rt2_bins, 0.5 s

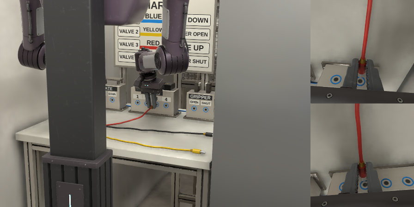R 524 -26 60, 31 -3 -95, 11 99 0, 13. L 549 236 60, 31 -3 -95, 9 100 0, 13. Base. Camera -1107 -499 478, 94 26 -24, 27 -96 1

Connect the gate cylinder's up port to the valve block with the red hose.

0 148 126 128 128 128 130 255 147 126 129 129 130 128 255 128 128 128
